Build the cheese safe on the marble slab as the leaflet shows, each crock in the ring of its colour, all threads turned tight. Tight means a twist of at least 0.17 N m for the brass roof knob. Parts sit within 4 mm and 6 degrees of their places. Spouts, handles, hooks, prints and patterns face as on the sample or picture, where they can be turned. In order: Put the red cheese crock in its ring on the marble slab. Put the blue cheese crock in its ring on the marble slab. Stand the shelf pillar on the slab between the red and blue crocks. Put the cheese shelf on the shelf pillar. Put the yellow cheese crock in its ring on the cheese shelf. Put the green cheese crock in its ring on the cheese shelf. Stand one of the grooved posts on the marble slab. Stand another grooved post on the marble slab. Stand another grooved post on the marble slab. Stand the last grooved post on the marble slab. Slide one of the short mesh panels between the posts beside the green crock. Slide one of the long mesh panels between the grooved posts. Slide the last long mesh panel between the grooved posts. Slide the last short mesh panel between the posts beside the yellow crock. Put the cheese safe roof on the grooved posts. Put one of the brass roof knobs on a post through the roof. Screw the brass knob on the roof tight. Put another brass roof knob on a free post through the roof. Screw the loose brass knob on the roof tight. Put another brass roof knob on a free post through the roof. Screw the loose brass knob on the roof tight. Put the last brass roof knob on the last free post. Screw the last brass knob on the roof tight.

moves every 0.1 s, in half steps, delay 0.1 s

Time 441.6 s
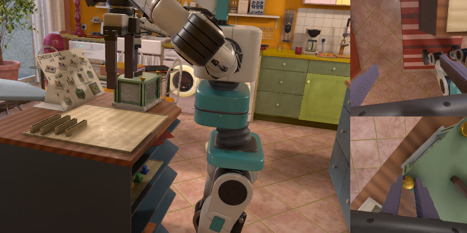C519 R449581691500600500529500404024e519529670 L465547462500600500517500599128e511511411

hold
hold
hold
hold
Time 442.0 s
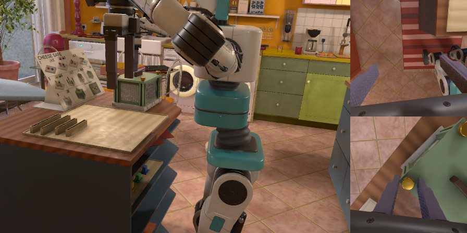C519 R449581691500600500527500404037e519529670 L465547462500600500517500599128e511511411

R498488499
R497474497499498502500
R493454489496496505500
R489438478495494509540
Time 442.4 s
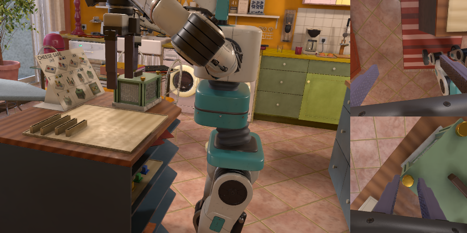C519 R448576690498600499528499404037e519527670 L465547462500600500517500599128e511511411

R482426462493490515540
R476420450489484520540
R472418439486482524540
R469418434486480527526
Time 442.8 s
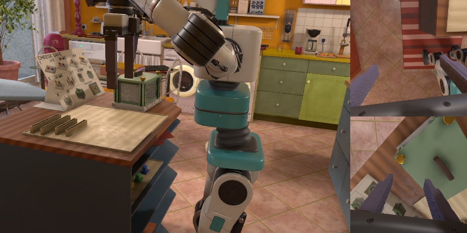C519 R443558680484598490539497408083e520523670 L465547462500600500517500599128e511511411

R467418432486480527500e506482499
R467416432485480529500e501482498
R468416431483480527500e498482496
R468416431484480526500
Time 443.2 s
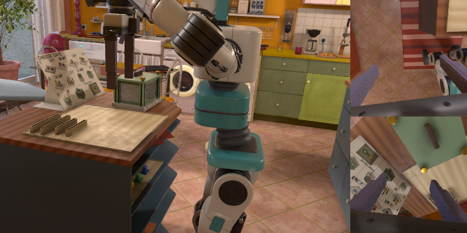C519 R437542666468592478552497414091e521520670 L465547462500600500517500599128e511512411

R470416432486480527500
R470416432485480529500
R470414432485480529500
R473414432486480527500
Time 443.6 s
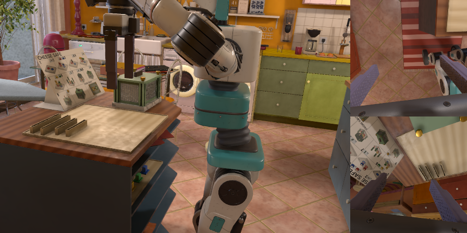C519 R429520649453579460566501425091e518515667 L465547462500600500517500599128e511511411

R482414434486480527500
R491414438486480527500
R511412445486480527500
R529412449486480527500
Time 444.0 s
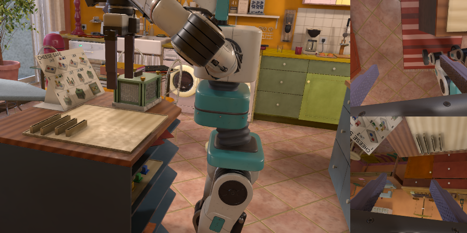C519 R428501635446563445576509436091e515513665 L465547462500600500517500599128e511511411

R544412456486478527500
R552414457487478528500
R555412457487478528500
R555412457487478526500
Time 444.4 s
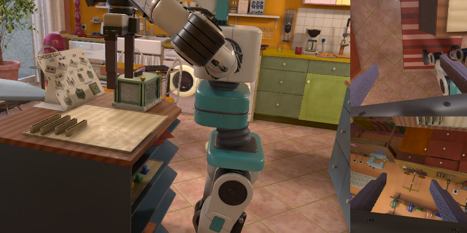C519 R439481625445546430583520447091e519512667 L465547462500600500517500599128e511511411

R554412459487478526500
R555412457487478528500
R557414458487476528500
R558412457489476527500
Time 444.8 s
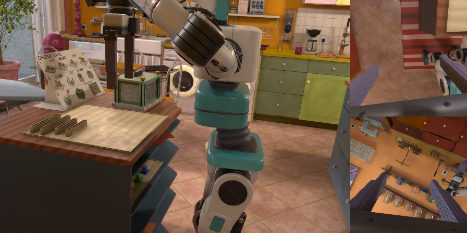C519 R451462616450527418585534460091e519510666 L465547462500600500517500599128e511511411

R558412457487478526500
R558414460487478526500
R562418465487478528500
R567424472487478528500
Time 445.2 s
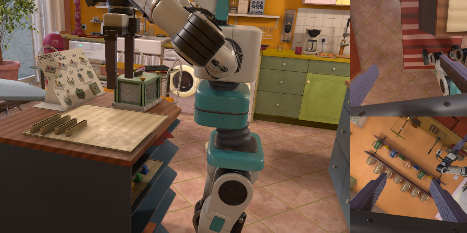C519 R464442607461510409582548470091e516506663 L465547462500600500517500599128e511511411

R576436482489478527500
R586448492489478527500
R594460504489476527500
R598468512489476527500
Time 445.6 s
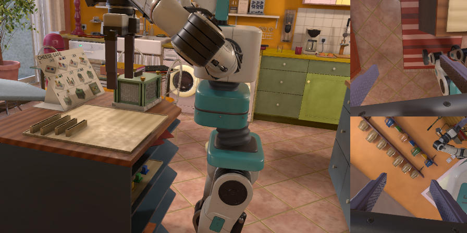C519 R483430605477496403575563479091e516506663 L465547462500600500517500599128e511511411

R600470513489476527500
R602470513489476527500
R602470513489476527500
R601470515489476527500
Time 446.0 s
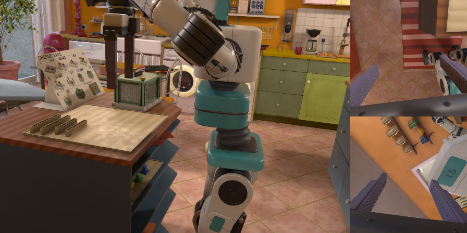C519 R503424607494485401565574485091e517508665 L465547462500600500517500599128e511511411

R601470515490476525500e488494490
R602472513490476525500
R602472513489476527500
R601472518489476527500
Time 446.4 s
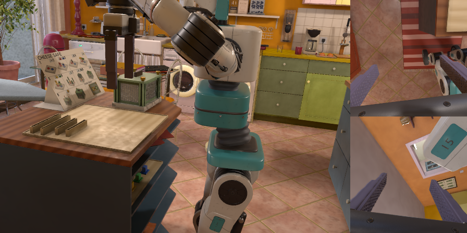C519 R529417611518478404549586489091e515506663 L465547462500600500517500599128e511511411

R598480522489476527500
R591490527489476527500
R586506536489476527500
R579522546489476527500
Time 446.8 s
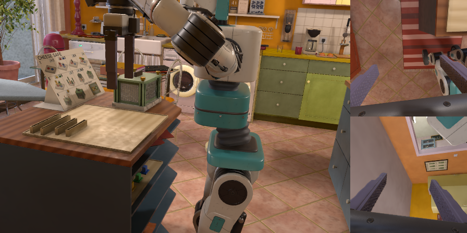C519 R550415617539476411532594489091e514504661 L465547462500600500517500599128e511511411

R571534555490476525500
R568540560491476527500e480512489
R568544560491476527500e479506485
R569544558490476525500e482508488
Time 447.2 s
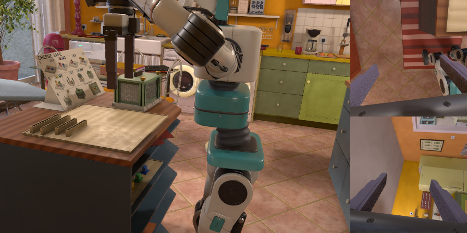C519 R564422628557479420517598486091e511507660 L465547462500600500517500599128e511511411

R569544561489476527500e486504492
R568544562490474528500
R566544561491474527500
R568544560491476527500
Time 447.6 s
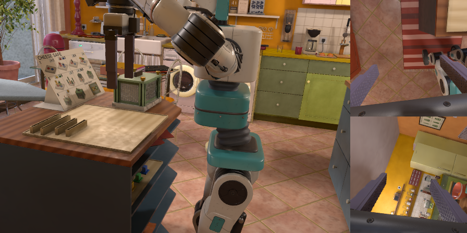C519 R581433644576487436498598479091e508507657 L465547462500600500517500599128e511511411

R566546561490476525500
R561548562490474525500
R546554560490474528500
R528562561490476528500e482488475
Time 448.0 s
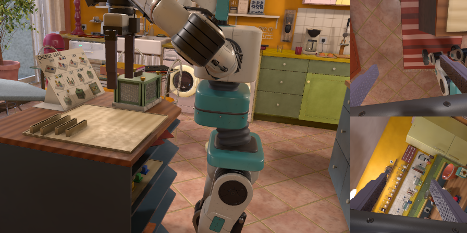C519 R593443656586498449485594471091e507506656 L465547462500600500517500599128e511511411

R509570562490476525500
R495576560490474525500
R487582561490474525500
R484582559490476525500
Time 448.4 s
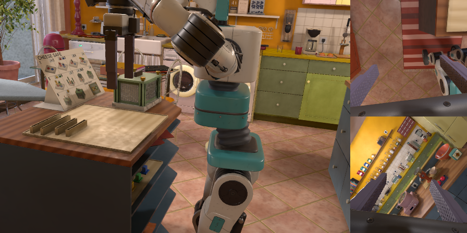C519 R595459669593512466474587459091e502505651 L465547462500600500517500599128e511512411

R484582559490476528500
R482582560490474528500e481490472
R482582560490474525500e483490471
R481582559490476525500e489490478
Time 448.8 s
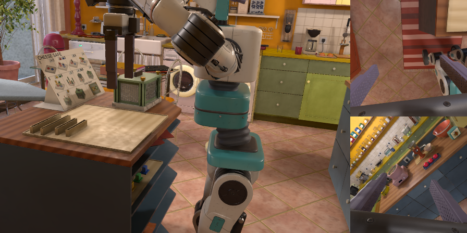C519 R590480684594531484466576445091e496505644 L465547462500600500517500599128e511511411

R481584559491476527500e494488482
R478582556491476527500e494486482
R467580548489476527500e492486478
R457574537488476524500
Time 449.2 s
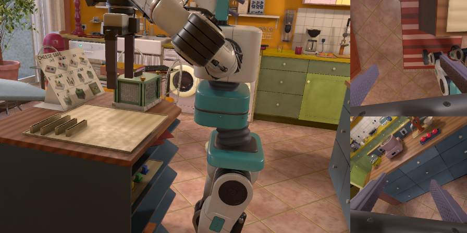C519 R585498696588548498463564432091e495503640 L465546462500600500517500599128e511511411

R471544520493484515500
R489512507
hold
hold
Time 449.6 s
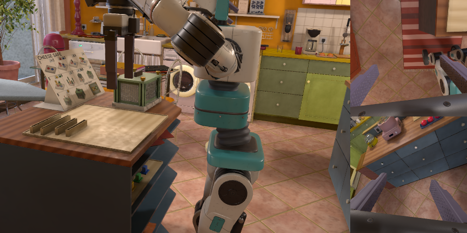C519 R581504699584554502464559428091e494502638 L465547462500600500517500599128e511511411

hold
R501500498e504478488
Re507460475
Re511454473
R494504501500498503500e511458473
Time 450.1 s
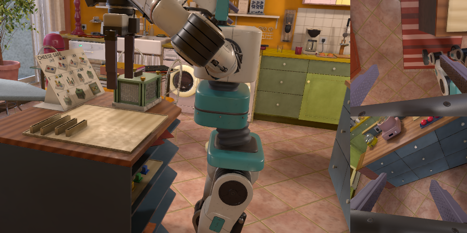C519 R581504699584554502464559428091e494498635 L465547462500600500517500599128e511512411

R464532507497490510500e501472467
R431560509491480518500e490486461
R414570508487476523500e487490459
R411572505488476524500e490490461
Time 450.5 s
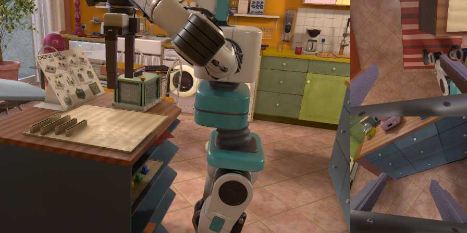C519 R571513701578562508466553422091e494491626 L465547462500600500517500599128e511511411

R411572505488476524500
R410572507487476526500
R408572506487476526500
R409570504488476524500e502486476
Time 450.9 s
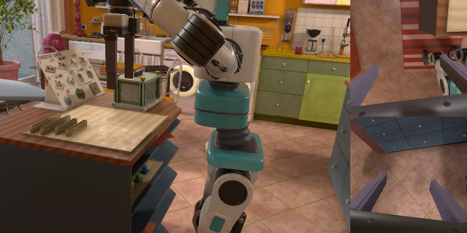C519 R550529702563576515473539412091e492490619 L465547462500600500517500599128e511511411

R410568500488476524500
R410564494487476526500
R410558481488476524500
R411550467488478521500
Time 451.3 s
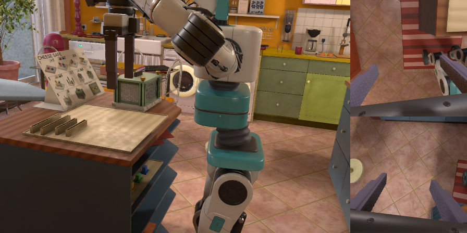C519 R530544701546587517485527405091e492488614 L465547462500600500517500599128e511511411

R411538451488480521500e505484458
R411534441486480520500e512478453
R412532437488478518500e514478454
R412530437488478518500e511484458
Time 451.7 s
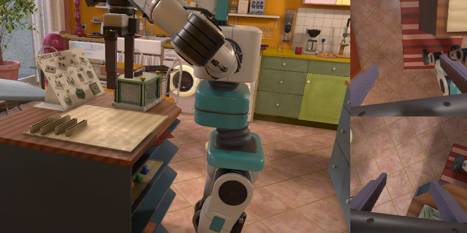C519 R513552692531594515496518402091e493486606 L465547462500600500517500599128e511512411

R412530437486480517500e507490462
R413532435485480519500
R413530435486480520500
R415530437488480518500e512486479
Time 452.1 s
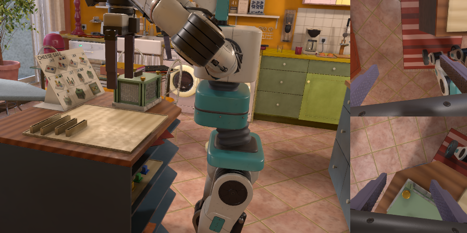C519 R491560676514599509512507401091e495483595 L465547462500600500517500599128e511511411

R420528440487480516500e522476492
R429522448489484514500e526472503
R448516463491488511500e517480504
R468510476494492508500
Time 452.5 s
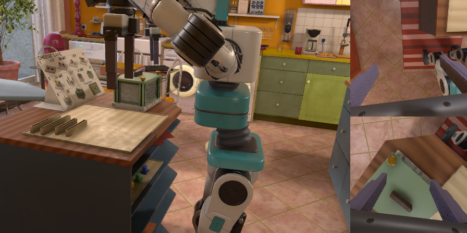C519 R475565664504600503524502403091e498480594 L465547462500600500517500599128e511512411

R486506489
hold
R500500500
hold
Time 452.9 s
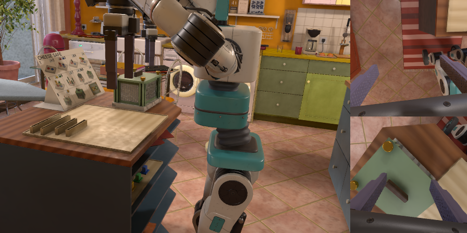C519 R471566661501600500527500404091e499479594 L465547462500600500517500599128e511511411

hold
hold
hold
hold
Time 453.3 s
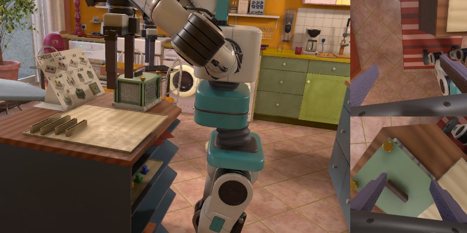C519 R471566661500600500527500404091e499479594 L465547462500600500517500599128e511511411

hold
hold
hold
hold
